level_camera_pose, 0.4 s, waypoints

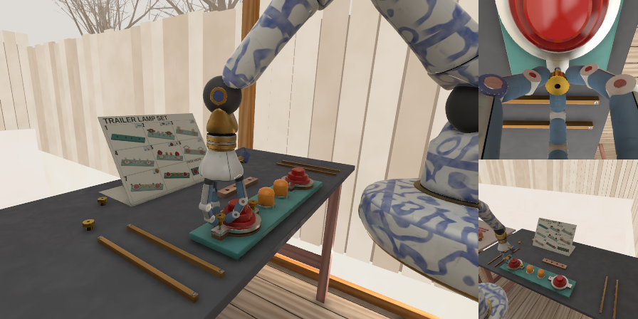R -33 248 506, 0 100 2, 44 2 -90, 19, tips 0 -18 146, 15 8 146, -15 8 146. Base. Camera 319, 1 23 97, 100 -3 0
R492562377500600502544502410019t500500500i500500500m500500500 B500500500

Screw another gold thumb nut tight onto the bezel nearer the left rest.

R492564376500600502544502410004t500509496i494494497m507494496
